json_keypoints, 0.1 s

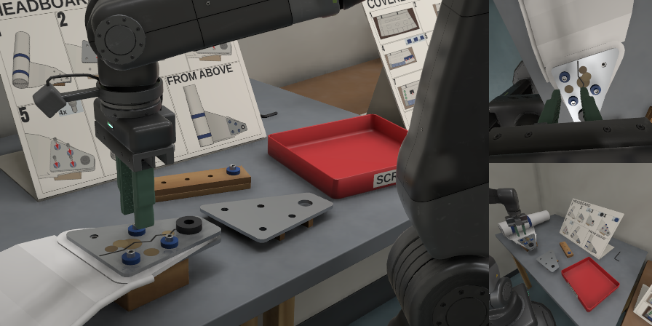R 259 292 112, 0 -1 -100, 100 3 0, 30. Base. Camera -519 575 530, 81 -44 -40, -47 -88 1
{"arm": {"points": [258.4, 292.6, 232.1, 234.0, 291.1, 112.0, 283.7, 292.6, 112.1]}, "base": [0.0, 0.0, 0.000]}

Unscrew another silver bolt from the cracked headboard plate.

{"arm": {"points": [248.3, 304.2, 217.8, 223.5, 307.6, 97.8, 272.8, 301.8, 97.7]}}
